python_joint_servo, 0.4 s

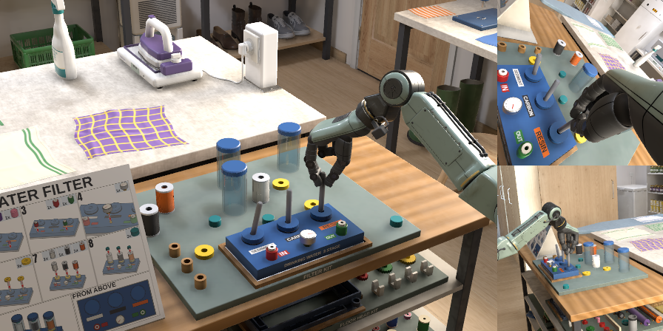R joints -9 -3 123 19 -84 -24, 497 151 148, 2 6 -100, 80 60 5, 0, tips 20 48 148, 31 67 150, 8 64 149, -13 52 68. Torso joints 789. Base. Camera -564 955 927, 75 -44 -49, -50 -87 0
arm.servo_j([-0.149, -0.060, 2.147, 0.336, -1.466, -0.416])
arm.gripper.move(0.000)
arm.move_thumb(0.020, 0.048, 0.148)
arm.move_index(0.031, 0.067, 0.150)
arm.move_middle(0.008, 0.064, 0.149)
arm.move_ring(-0.013, 0.052, 0.068)
torso.move(0.789)
base.move(0.000, 0.000, 0.000)

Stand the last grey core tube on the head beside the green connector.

arm.servo_j([-0.174, -0.089, 2.149, 0.299, -1.415, -0.420])
arm.move_thumb(0.021, 0.055, 0.145)
arm.move_index(0.030, 0.062, 0.148)
arm.move_middle(0.008, 0.060, 0.147)
